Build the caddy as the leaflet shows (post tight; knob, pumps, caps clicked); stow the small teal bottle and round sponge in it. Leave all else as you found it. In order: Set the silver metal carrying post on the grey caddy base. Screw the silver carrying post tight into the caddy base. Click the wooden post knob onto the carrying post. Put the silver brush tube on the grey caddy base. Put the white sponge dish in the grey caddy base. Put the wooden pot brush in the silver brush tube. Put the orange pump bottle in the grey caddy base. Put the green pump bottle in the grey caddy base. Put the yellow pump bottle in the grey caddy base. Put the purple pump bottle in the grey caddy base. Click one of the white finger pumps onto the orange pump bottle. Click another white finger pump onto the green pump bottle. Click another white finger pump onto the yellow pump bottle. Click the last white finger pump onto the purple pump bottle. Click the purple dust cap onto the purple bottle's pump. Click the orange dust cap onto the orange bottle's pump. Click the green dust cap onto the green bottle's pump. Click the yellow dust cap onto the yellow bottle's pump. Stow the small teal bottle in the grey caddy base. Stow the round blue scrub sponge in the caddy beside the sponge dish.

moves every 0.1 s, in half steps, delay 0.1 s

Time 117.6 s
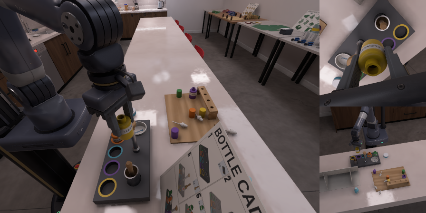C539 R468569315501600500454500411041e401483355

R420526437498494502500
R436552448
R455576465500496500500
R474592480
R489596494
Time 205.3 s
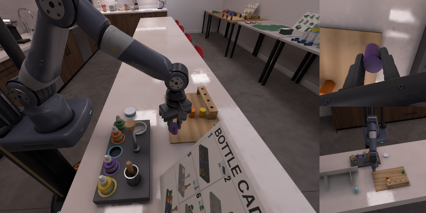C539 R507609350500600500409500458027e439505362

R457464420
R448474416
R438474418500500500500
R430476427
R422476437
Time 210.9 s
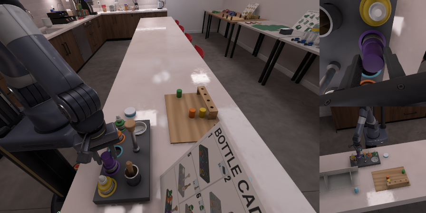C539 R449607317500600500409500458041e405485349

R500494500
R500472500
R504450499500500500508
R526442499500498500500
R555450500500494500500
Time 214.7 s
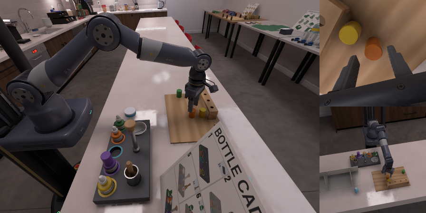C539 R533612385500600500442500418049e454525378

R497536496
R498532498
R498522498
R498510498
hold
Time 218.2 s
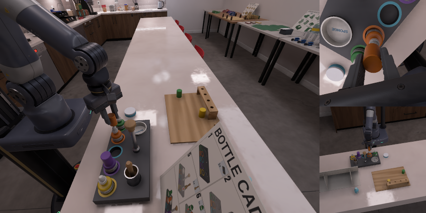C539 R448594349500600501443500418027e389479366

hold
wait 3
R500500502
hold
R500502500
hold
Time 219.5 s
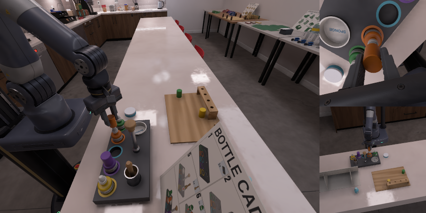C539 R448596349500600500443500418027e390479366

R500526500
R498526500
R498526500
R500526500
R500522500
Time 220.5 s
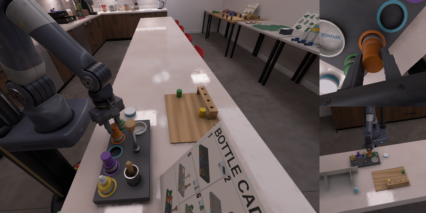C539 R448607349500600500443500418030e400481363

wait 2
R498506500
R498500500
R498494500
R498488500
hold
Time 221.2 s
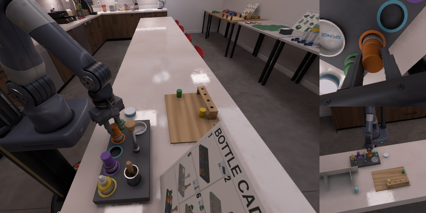C539 R448607349500600500443500418030e399481363

hold
R500498500
hold
hold
hold
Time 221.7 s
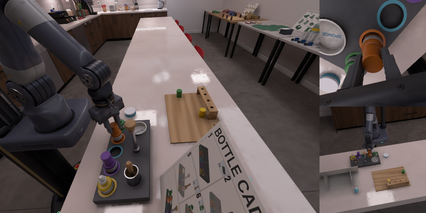C539 R448606349500600500443500418030e398481364

hold
R498504498
R498508498
R498506500
R498502500500500500511
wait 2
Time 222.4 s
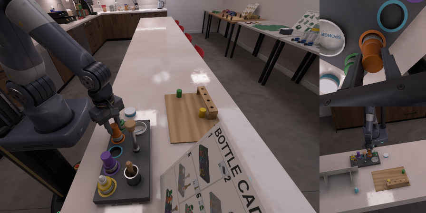C539 R448607349500600500443500418034e399481363

hold
R500496500
R500474500
R504450501
R520446519
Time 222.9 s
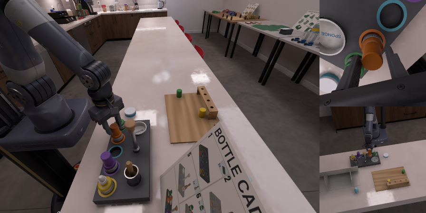C539 R448605349500600500443500418041e397481364

R538460542500500500508
R558482563
R568504575
R575514580
R573514580
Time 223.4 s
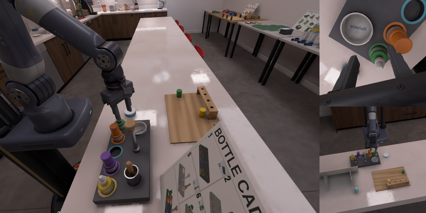C539 R460597362500600500443500418049e399481368

R573514580
R576514582
R573514580
R574514582
R573514580
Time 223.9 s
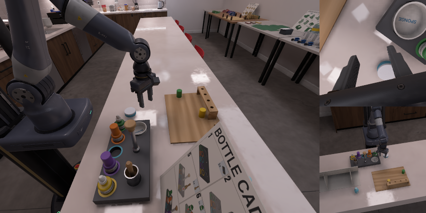C539 R480600384500600500443500418049e416488376

R573514580
R573514578
R573514578
R575514580
R575514580
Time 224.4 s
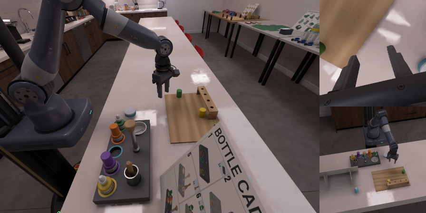C539 R500604406500600500443500418049e432500387

R573514580
R569516577
R553526558
R533534535
R515524516
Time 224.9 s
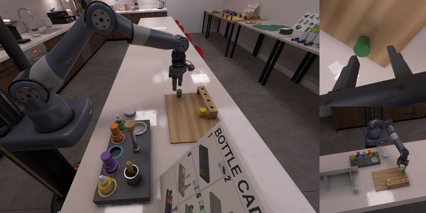C539 R519609426499600500443500418049e446520399

hold
hold
hold
hold
hold
hold
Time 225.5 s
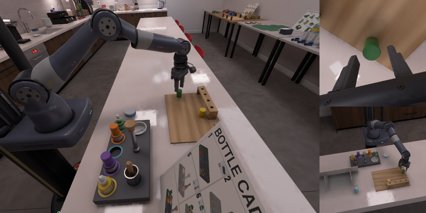C539 R521612429500600500443500418049e447524400

R497496496
hold
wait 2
R500514498
R502530500
R502536500
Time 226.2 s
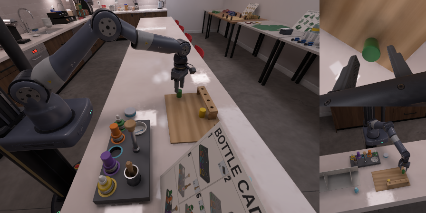C539 R521614428500600500443500418049e448524400

R500532498
R498520498
R498510498
hold
hold
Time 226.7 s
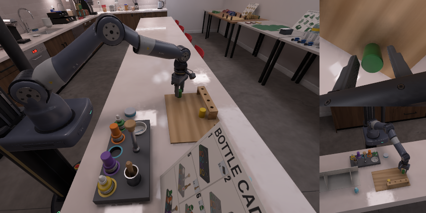C539 R522621429500600500443500418049e450528401

R500498498500500500460
R500498498500500500460
R498498498500500500460
R498496498500500500460
hold
hold
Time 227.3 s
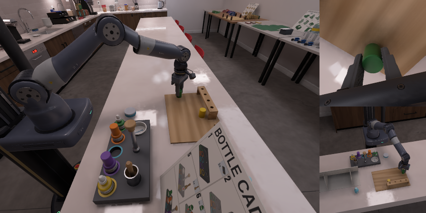C539 R522621429500600500443500418029e450528401

R497494496
R495474493
R485452486
R459450465
R435458443
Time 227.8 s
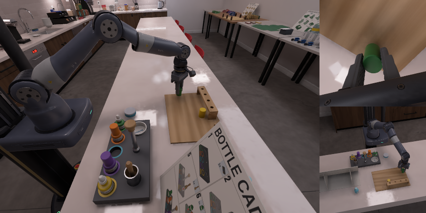C539 R520616427500600500443500418027e448524400

R421466433
R416470430
R418472427
R418472429
R418472429
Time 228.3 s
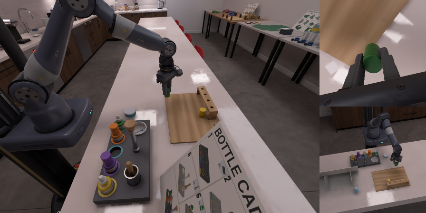C539 R501607410500600500443501418027e433502390

R418472429
R418472429
R419472431
R421472431
R421474431
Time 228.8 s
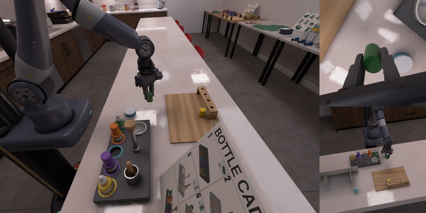C539 R479600392500600500443501418027e415488379

R420474429
R421474431
R420472429
R423478435
R438498448
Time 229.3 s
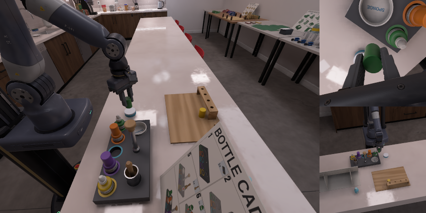C539 R457593373500600501443501418027e393479371

R456514461
R480514479
hold
hold
hold
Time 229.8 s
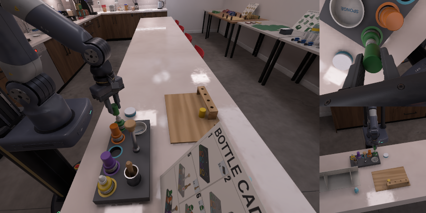C539 R447594364500600500443500418027e386478370

hold
hold
R500502500
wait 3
R502502502
R503508504
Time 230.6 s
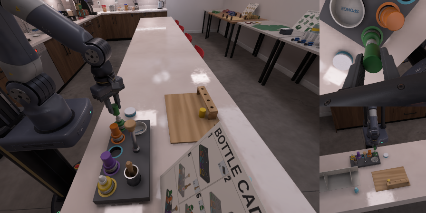C539 R448595365500600500443500418027e387478370

R500516502
R500522500
R500526500
R500528500
R498528500
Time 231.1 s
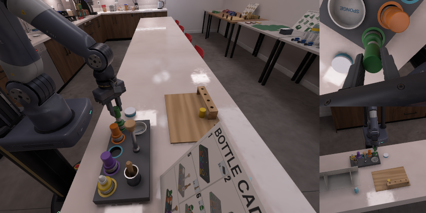C539 R448599365500600500443500418028e391479369

R498526498
R500524498
R500520498
R500516500
R500512500
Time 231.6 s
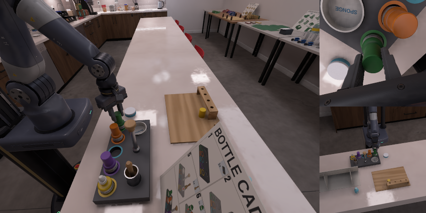C539 R448606365500600500443500418030e398481369

R498510500
R498512500
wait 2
R498506500
R498502500
R498494500
R500488500
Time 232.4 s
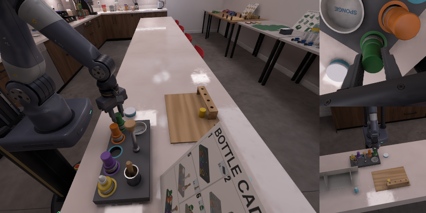C539 R448607365500600500443500418030e399481369

hold
R500496498
hold
hold
R500504500
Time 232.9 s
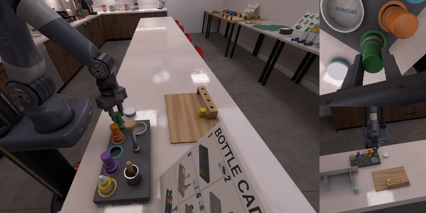C539 R448606365500600500443500418030e397480369

R500508500
hold
R498502500500500500511
hold
hold
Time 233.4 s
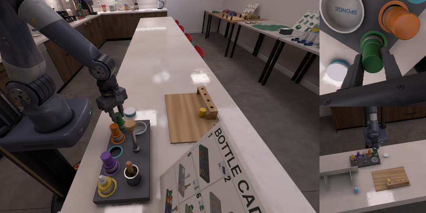C539 R448607365500600500443500418035e399481369

R500500498
R500496498
R500474498
R504450501500500500508
R529446505500496498500
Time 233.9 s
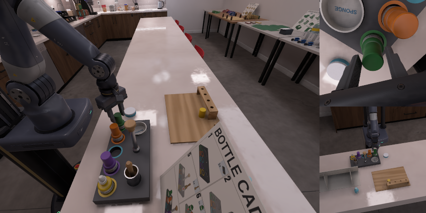C539 R448605365500600500443500418041e396480369

R557460510499492496500
R584486515499486496500
R603506520499484496500
R612514523499482494500
R610516523499482494500
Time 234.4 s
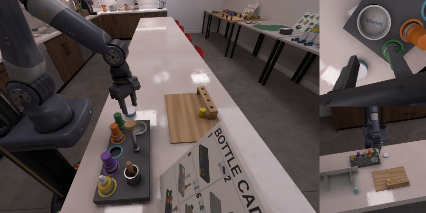C539 R465597369503600499450501413049e402482370

R609516521499482494500
R609516521499482492500
R609514521499484492500
R611514521499482492500
R609516521499482492500
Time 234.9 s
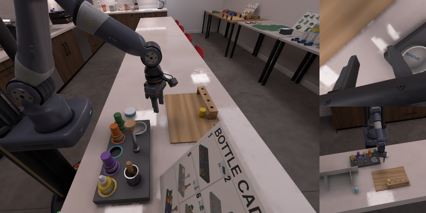C539 R496601375508600499465502406049e424492373

R609516521499482492500
R609514521499482492500
R609514521497484492500
R607516521497484492500
R601518520497484494500
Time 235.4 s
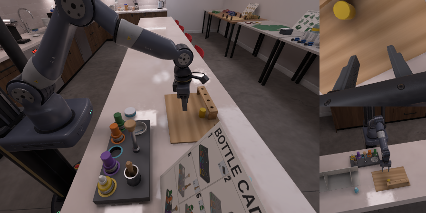C539 R526605381513599498481501402049e443509376

R580526514499488494500
R552534507499492496500
R525522502
hold
hold
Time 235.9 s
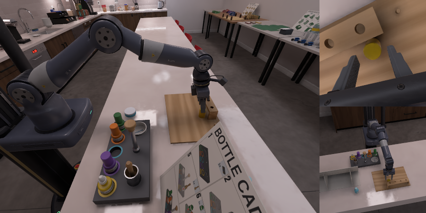C539 R544612384516599498491500400049e455528379

R498498498
hold
hold
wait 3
R500512498
R503526495
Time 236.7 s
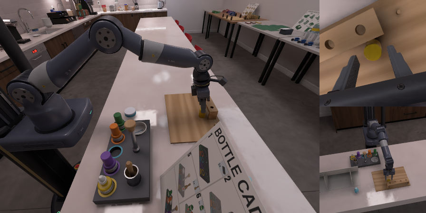C539 R544613384517599498491500400049e455527379

R505534495
R504532497
R502522500
R500508500
hold
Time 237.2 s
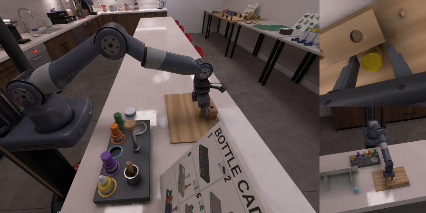C539 R546620384517599498491500400049e457532379

hold
R498498498500500498460
R498498498500500498460
R498498498500500500460
R498498498500500500464
